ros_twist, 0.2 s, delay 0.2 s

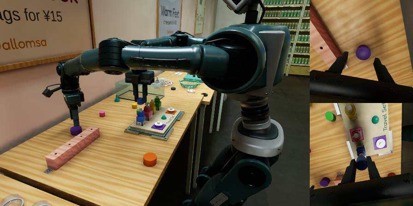R 392 140 992, -2 -1 -100, -99 -11 2, 27. L 607 311 916, -1 2 -100, 85 -52 -2, 67. Base. Camera -37 808 1283, 44 -82 -36, -88 -48 1

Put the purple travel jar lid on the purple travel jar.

right_twist: {linear: {x: -0.002, y: -0.003, z: -0.023}, angular: {x: 0.00, y: 0.00, z: 0.00}}
right_gripper: {position: 0.021}
left_twist: {linear: {x: 0.000, y: -0.004, z: -0.024}, angular: {x: 0.00, y: 0.00, z: 0.00}}
left_gripper: {position: 0.067}
cmd_vel: {linear: {x: 0.000, y: 0.000}, angular: {z: 0.00}}
